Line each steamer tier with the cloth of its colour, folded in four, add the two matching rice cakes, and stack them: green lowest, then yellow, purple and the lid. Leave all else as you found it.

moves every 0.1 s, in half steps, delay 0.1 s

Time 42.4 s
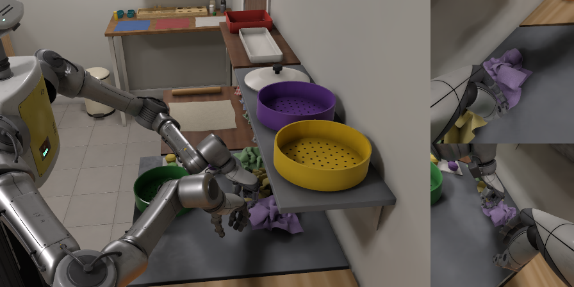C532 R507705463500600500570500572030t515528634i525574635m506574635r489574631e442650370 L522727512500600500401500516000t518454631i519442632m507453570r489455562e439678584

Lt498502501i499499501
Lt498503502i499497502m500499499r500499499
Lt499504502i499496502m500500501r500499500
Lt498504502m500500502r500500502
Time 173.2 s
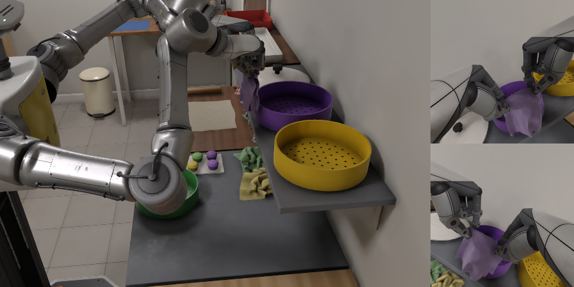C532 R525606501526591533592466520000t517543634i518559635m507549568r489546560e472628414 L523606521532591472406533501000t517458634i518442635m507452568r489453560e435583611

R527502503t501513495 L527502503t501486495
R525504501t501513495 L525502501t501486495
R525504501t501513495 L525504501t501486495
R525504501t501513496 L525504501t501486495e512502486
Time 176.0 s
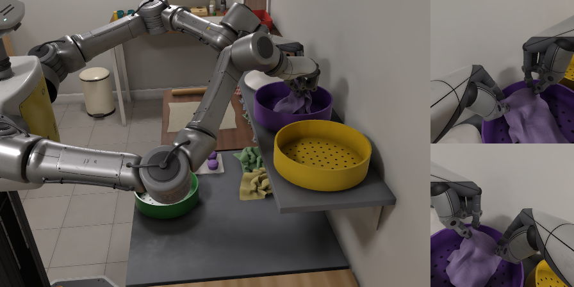C532 R558623505521592533594471520000t517543634i518559635m507549568r489546560e474630425 L556623524527592472404529500000t517458634i518442635m507452568r489453560e449594597

R511514501t501513495 L510512499t501486495
R510514502t501513495 L508516500500500500500t501486495
R508516500t501513495 L510516502t501486495
R510516499500500500500t501513495 L510516502501500501500t501486495
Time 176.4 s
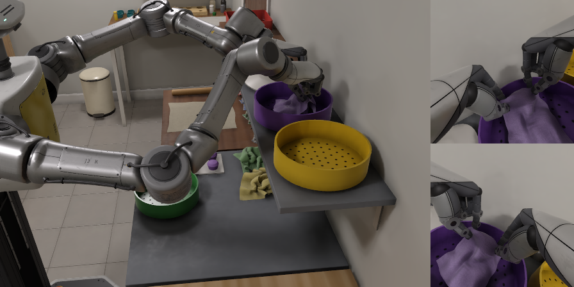C532 R561626505520592533594473520000t517543634i518559635m507549568r489546560e474631426 L559626524526592472404528500000t517458634i518442635m507452568r489453560e450596595

R510516499t501513495 L508516500t501486495
R508514500t501513495 L510516499t501486495
R508516500500500500500t501513495 L508516500500500500500t501486495
R510516502t501513495 L508516500t501486495
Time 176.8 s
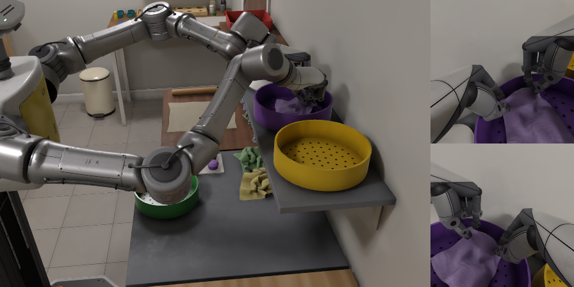C532 R564630505520592533594473520000t517543634i518559635m507549568r489546560e474632427 L562630525526593472404527501000t517458634i518442635m507452568r489453560e452598593

R510516502t501513495 L508516500t501486495
R508516500501500501500t501513495 L508516500499500501500t501486495
R508518500t501513496 L508516500t501486495
R510518499t501513496 L508516500t501486495
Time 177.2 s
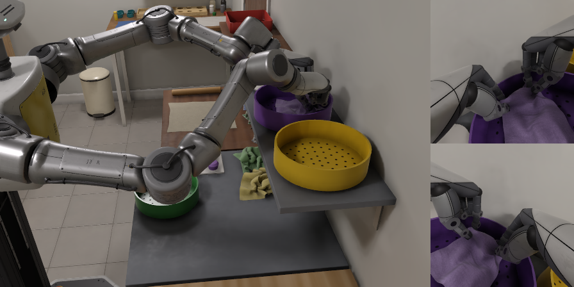C532 R566634506519592533594474520000t517543634i518559635m507549568r489546560e474633429 L564634525525593471403526501000t517458634i518442635m507452568r489453560e453600592

R507514499t501513495 L508514500t501486495
R501506499t501513495 L504508502t501487496i502511496
R500504500499500501500t501513495 Lt501487496
Rt501513495 Lt501486495i502512495
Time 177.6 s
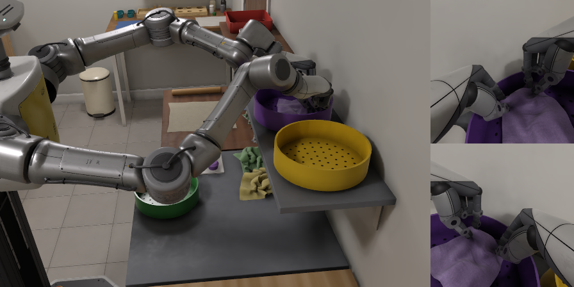C532 R568636506519592533594473520000t517543634i518559635m507549568r489546560e474634430 L566635525525592472404527501000t517458634i518442635m507452568r489453560e454602590

R500504500t501513495 Lt501487495
Rt501513495 Lt501487495i501513495
R499502499501502499500t501513495 L497504500t501487495
R499496499502502496500t501513495 L497500500500500497500t501486495
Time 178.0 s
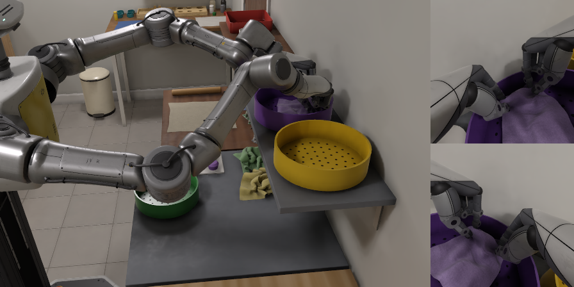C532 R568636506519593532594474520000t517543634i518559635m507549568r489546560e474634430 L566636525525593472404527501000t517458634i518442635m507452568r489453560e454602590

R497492500503500494500t501513495 L497494500500500494500t501486495
Rt501512496i502488496m500500499 L496494498499500496500t501486495
Rt500508498i501493498 Lt501487496i502511496
Rt500505499i501495499m500499500r500500501 Lt501491497i501507497
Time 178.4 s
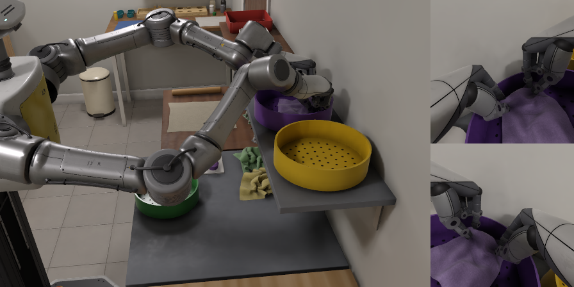C532 R568635506521592533594471520000t517543634i518559635m507549568r489546560e474635429 L566635525528592472404529501000t517459634i518442635m507452568r489453560e454603591

R496496498m500500502 Lt501494498i501504498r500501501
Rr500500502 Lm500500501
Rt501506498i501494498m500500502 Li501505499m500500502r500501502
Rt500506498i500495498r500499501 Lt500495499
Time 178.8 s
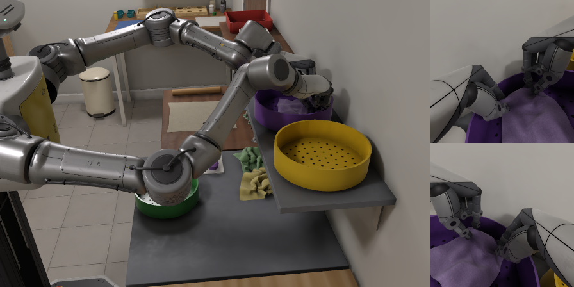C532 R568635506521592533594471520000t517543634i518559635m507549569r489546561e474635429 L566635525528592472404529501000t517458634i518442635m507451568r489454561e454603591

Rt500502499i500499499m500499503r500498503 Lt500499499i500501499m500502503r500501504
Rt499495500i499504500m500500505r500498507 Lt499504500i499495500m500500505r500502507
Rt499492500i499507500m500499505r500498509 Lt499507500i499491500m500501505r500503508
Rt499492500i499508500 Li499491501m500500504r500501506
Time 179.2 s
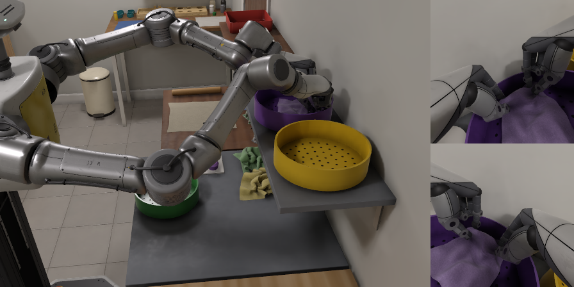C532 R568635506521592533594471520000t517541634i517561635m507548573r489544567e474635429 L566635525528592472404529501000t517460634i518440635m507452573r489456567e454603591

Ri499505500m500500502 Li499495501m500500502
Rm500500502 Lm500500502
Rm500500502 Lm500500502
Rm499500502 Lm500500502
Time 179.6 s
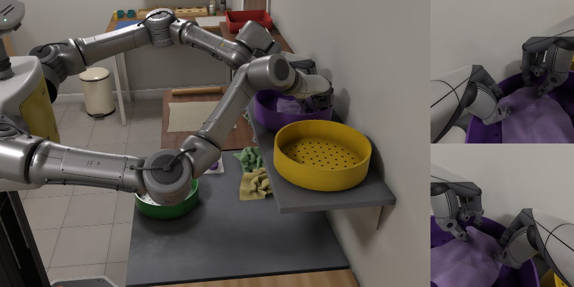C532 R568635506521592533594471520006t516534634i517567635m507547577r489543571e474635429 L566635525528592472404529501006t516465634i517433636m507453576r489456571e454603591

Rm499500502 Lm500500502
Rm500500502 Lm500500502
Rm500500502
Lm500500502
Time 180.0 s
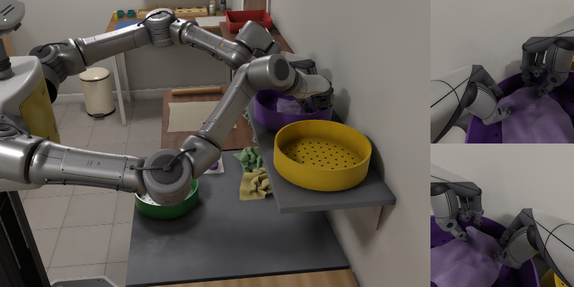C532 R568635506521592533594471520006t516534634i517567635m507547579r489543571e474635429 L566635525528592472404529501006t516466634i517433636m507453579r489456571e454603591

R496496498499500499500 L497496500
R497488500499500496500 L497488500500500497500
R497480500500500494500 L497480500502500493500
R496474498502500493500 L497474500500500492500
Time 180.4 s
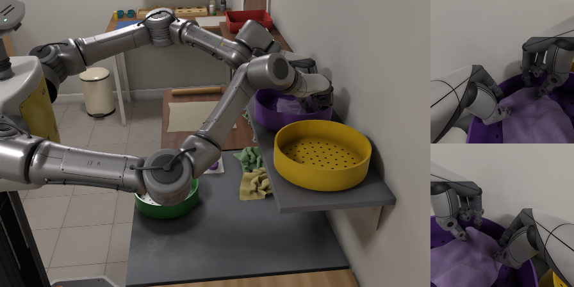C532 R568634506523592533593469520006t516534634i517567635m507547580r489543571e474635429 L566634525529591472405530501006t516466634i517433636m507453580r489456571e453603591

R496470498502500493500 L494470500500500494500e499488496
R496466498 L494464500
R494460500 L493458498500500497500
R492456500e505464506 L493458498
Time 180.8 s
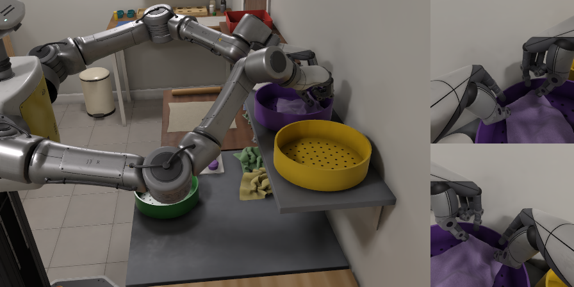C532 R568627506526590534592466520006t516534634i517567635m507547580r489543571e474633429 L566627525532591472406534501006t516466634i517433636m507453580r489456571e453600592

R487456498499500501500e504464504 L489458499501500501500
R481458491495498507500 L481458503502502509500
R472460484494496511500 L468460507504504513500
R460462474492494515500 L452462516505506514500
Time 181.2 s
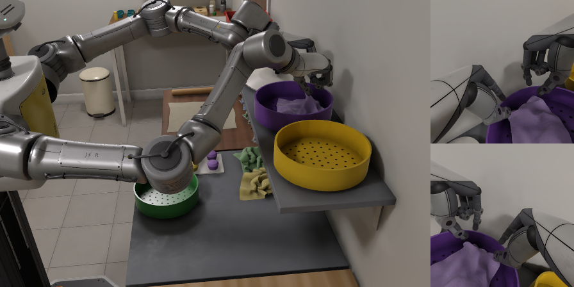C532 R565619505523592532593469521006t516534634i517567635m507547580r489543571e474626429 L563619526529592473405531502006t516466634i517433636m507453580r489456571e451594592

R447464465492494515500 L438464524505506517500
R433466456492494515500 L426466529505506517500
R434472457492496512500 L429472529505504514500e470468530
R459482472495498510500 L454482517
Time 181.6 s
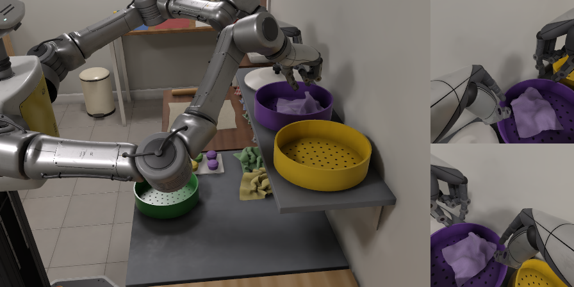C532 R554612497513595528594480526007t516534634i517567635m507547580r489543571e474621423 L550613531518595475402520507006t516466634i517433636m507453580r489456571e446587597

L483494505501502504500
hold
hold
hold
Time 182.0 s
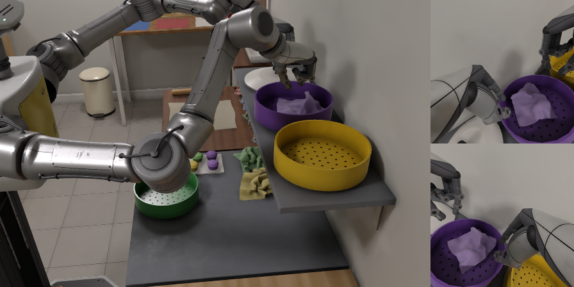C532 R551611495509596527595483526007t516534634i517567635m507547580r489543571e473619420 L547612532515596476402517508006t516466634i517433636m507453580r489456571e443584600

hold
R492494500 L492494500
L494494500
hold
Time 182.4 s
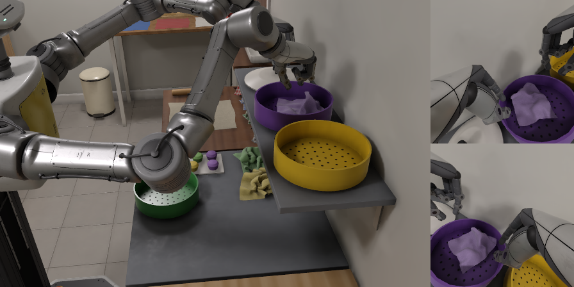C532 R550611495510596527595483527007t516534634i517567635m507547580r489543571e473619420 L546611533515596476402517508006t516466634i517433636m507453580r489456571e443584600

hold
hold
R495506512506508503500t500498500i500502500 L505508490501504504500
R494514527508516506500t500497500i500503500 L513516485501508507500t500501500i500499499
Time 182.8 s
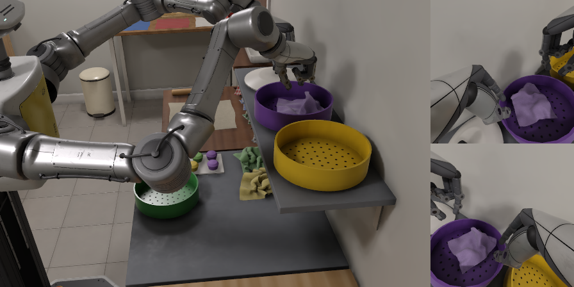C532 R551611495509596527595483526007t516534634i517567635m507547580r489543571e473619420 L547611532515596476402517508006t516466634i517433636m507453580r489456571e443584600

R498522534509522510500t500496500i500504500 L519520483501512510500t499504500i499496499
R500524533509522510500 L519522485501512510500t500501500i500499500
R497524530511522509500t499496500i499504500 L516522485502512509500t500504500i500496500
R493522525511522509500t500498500 L512522486501510507500
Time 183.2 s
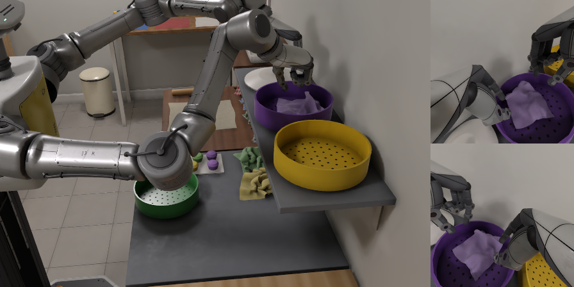C532 R551616502507594532599489510012t515530634i517571635m507547580r489543571e474622425 L551616529505597476402510516010t516468634i516431635m507453581r489456571e447586594

R495522521509522510500t499496500i499504500 L509522486501510507500t499506500i500494500
R496524520509522510500t500498500i500502500 L508524488501510510500t500501500i500498500
R496526514512522511500t499495500i500504500 L506524492501512510500t499503500i499496500
R498526510511520509500 L503524492501510507500t499504500i499496500
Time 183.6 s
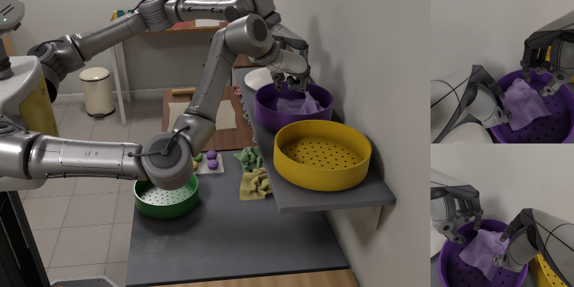C532 R550621507506592539600496494018t515527634i516574635m507547580r489543571e475625430 L553621527497597476403503524016t515472634i517427635m507453581r489456571e452589587

R497528508505512506500 L500528492501506504500
R495530507501506501500t500499500 L497530494i500497500
R494532505e499518499 L496532496
R495532507 L496530496
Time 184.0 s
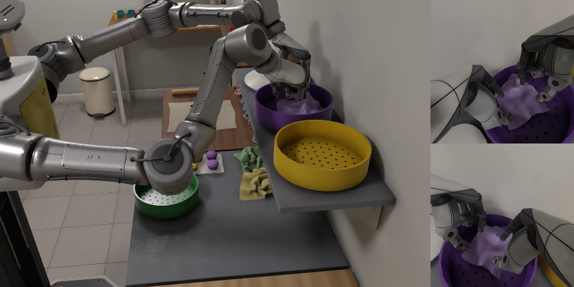C532 R550628509506591542599500485022t514524634i516577635m507547580r489543571e474630432 L554628525493597477404500528022t514476634i516423635m507453581r489456571e454593584

R497530503 L496530496e504514496
R499526501 L496528498
R497522500 L497522500
R496520501 L497518500
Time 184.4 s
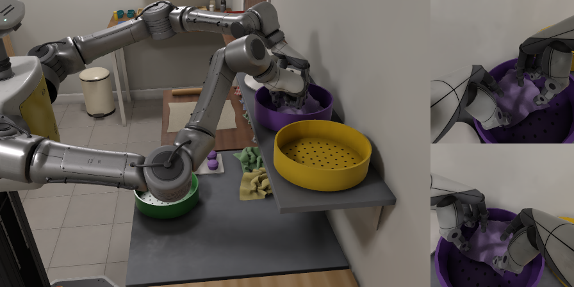C532 R550634510507591542599500485022t514524634i516577635m507547580r489543571e474634431 L554634525493597477404500528022t514476634i516422635m507453581r489456571e454595586

R496518498 L497516500
R496514498 L496514498
R497510500 L496512498
R497508500 L496510498
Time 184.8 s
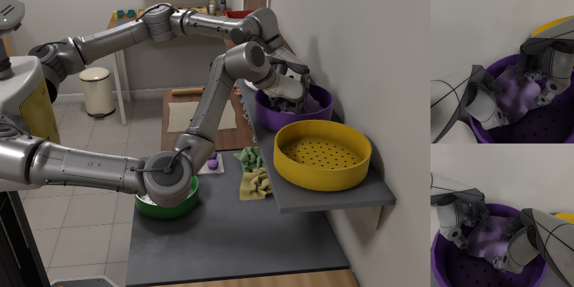C532 R550638510506591542599500485022t514524634i516577635m507547580r489543571e473637430 L554637525493597477404500528022t514476634i516422635m507453581r489456571e454597587

R499506499
hold
Ri500501500
hold
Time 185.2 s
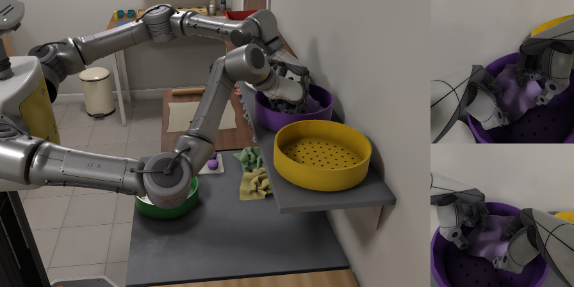C532 R550639510507591542599500485022t514524634i516577635m507547580r489543571e473638430 L554638525493597477404500528022t514476634i516422635m507453581r489456571e454598587

Rt500501500i500500501 Lt500498500i500501500
Rt500502500i500499500 Lt500497500i500502500
Rt500507499i500494499m500500498r500501498 Lt501493499i501506499m500500498r500500498
Rt501509498i501492498m500500496r500500497 Lt501489498i501510498m500500496r500500497
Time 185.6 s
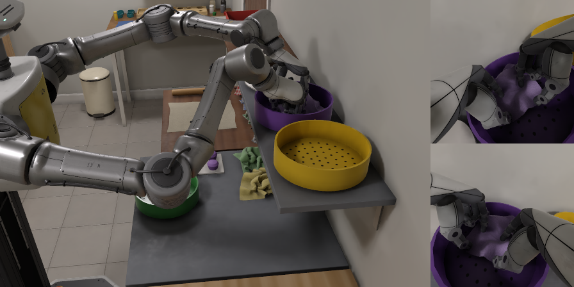C532 R550639510507591542599500485021t514525634i517577635m507547580r489543571e473638430 L554638525493597477404500528020t514474634i516423635m507453580r489456571e454598587

Rt500508499r500500497 L497500500t501490498r500500497
Rt500505499i500495499m500500497r500500497 Lt500493499i500506499m500500497r500500497
Rt500503500i500497500m500500497r500500497 Lt499496500i500504500m500500497r500500497
Rt500503500i500497500m500500497r500500497 Lt499497500i500504500m500500497r500500497
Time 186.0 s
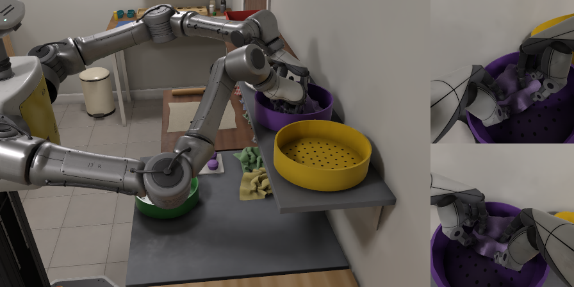C532 R550639510506591542599500485008t516533633i517569634m507547575r489544568e473638430 L554639525493597477404500528005t516464632i517432633m507453576r489456567e454598587

Rt499503500i500496500m500500497r500500497 Lt499496499i500504499m500500497r500499497
Rt500504499i500496499m500500497r500501497 Lt500496499i501504499m500500497r500499497
Rt500504499i500495499m500500497r500501497 Lt500496499i501504499m500500497r500499497
Rt500504499m500500497r500501497 Lt499497500m500500497r500499497
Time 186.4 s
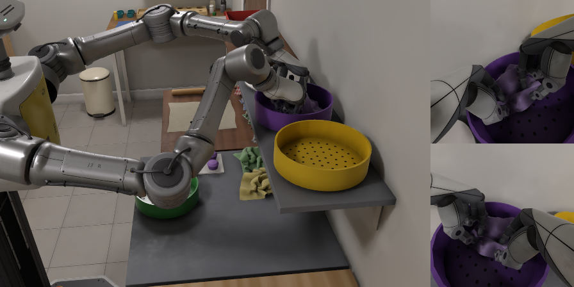C532 R550639510506591542599500485003t516537632i517565633m507547571r489544564e473638430 L554639525493597477404500528000t517460632i518437633m507453572r489455563e454598587

Rt499503500m500501497 Lt500498500i500502500m500500497
Rt499503500i500498500r500501498 Lt499498500m500499497r500499498
Rt499503500i500498500 Lt500498499i500502500
Rt499503500i500498500r500502499 Lt500498500
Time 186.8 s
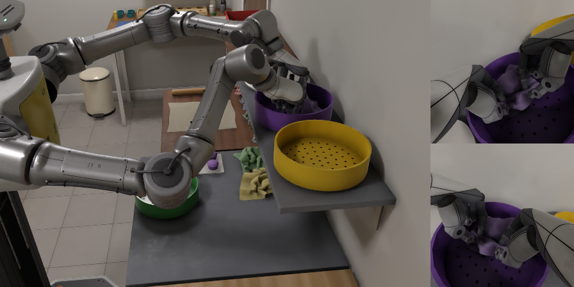C532 R550639510506591542599500485000t517540632i518562633m507548568r489545561e473638430 L554639525493597477404500528000t517458632i518439633m507452568r489454560e454598587

Rt499503500i500497500 Lt500498500i500502500
Rt499503499 Lt500498500i500502500
Rt500503499i501496499 Lt500497499i500503499
Rt500504499i501496499 Lt499497499i500504499
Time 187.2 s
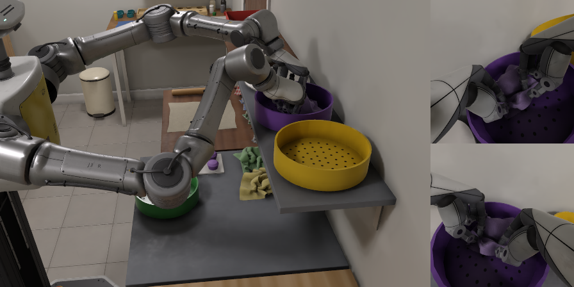C532 R550639510506591542599500485000t517542632i518561634m507548568r489547560e473638430 L554639525493597477404500528000t517457632i518439633m507452568r489454560e454598587

Rt500503499 Lt499496499
Rt499503499 Lt499497499
Rt500504499i500496499 Lt500496499
Rt500504499 Lt500496499
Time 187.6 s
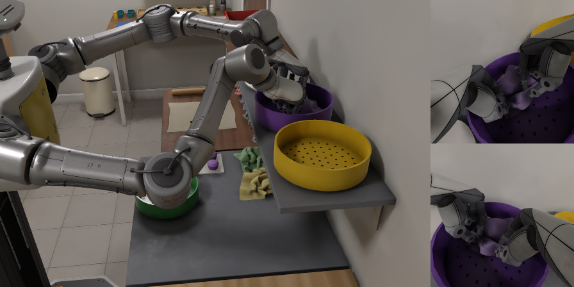C532 R550639510506591542599500485000t517542632i518560634m507548568r489547560e473638430 L554639525493597477404500528000t517457632i518440633m507452568r489454560e454598587

Rt500504499 Lt500496499
R497500500t500504499 L497502500t500496499
R500502500t500504499i501496499 L499504499t500496499i501504499
Rt500504499 Lt500496499
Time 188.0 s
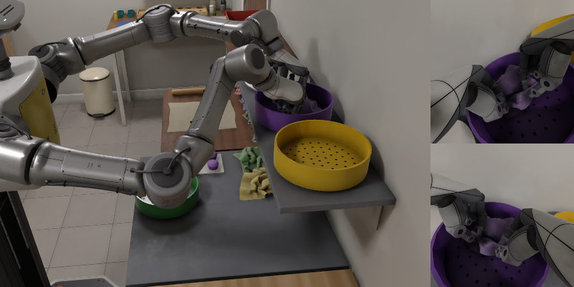C532 R550639510506591542599500485000t517542633i518560634m507548568r489547560e473638430 L554639525493597477404500528000t517457632i518440634m507452568r489454560e454598587

Rt500505499i501495499 Lt500496499
Rt500505499 L497502500t500496499
Rt500505498 Lt500496499i500505499
R497498500t500509497i501491497 L497500500t500493497i501508497
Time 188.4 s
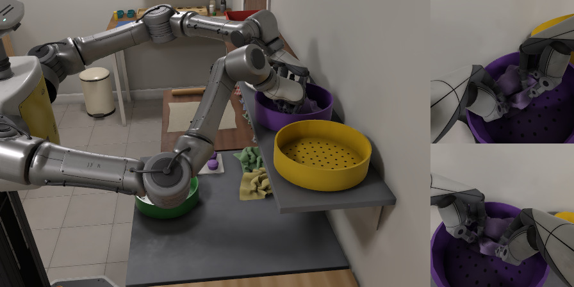C532 R550639510507591542599500485000t517542633i518560634m507548568r489547560e473638430 L554639525493597477404500528000t518456633i518439634m507452568r489454560e455598587

R497496500t500510497i501490497 L497496500t500492497i501509497
R497490500t500510497 L497492500t500491497i501509497
R497484500t501511496 L497486500t500491497
R497476500t501512496i502490496 L496476498t500491497
